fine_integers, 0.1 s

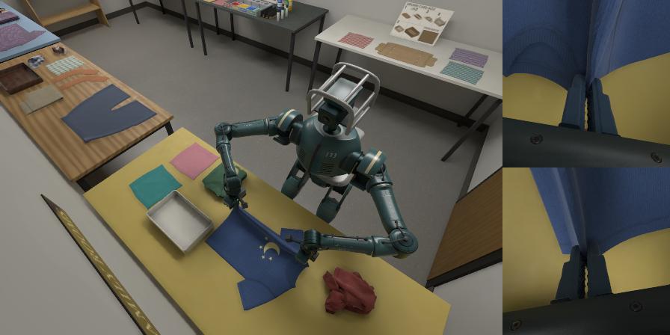R 463 -205 57, 2 0 -100, 100 -1 2, 5. L 458 192 56, 2 0 -100, -100 -1 -2, 5. Base. Camera 846 252 1125, -46 -41 -78, -65 76 -2
46254,-20493,5722,22204,22040,276,510,45771,19247,5557,-22258,21978,-141,498,0,0,0

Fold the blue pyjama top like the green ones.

46223,-20357,8719,21950,21789,849,684,45761,19516,8454,-21930,21654,-709,648,3,-8,0
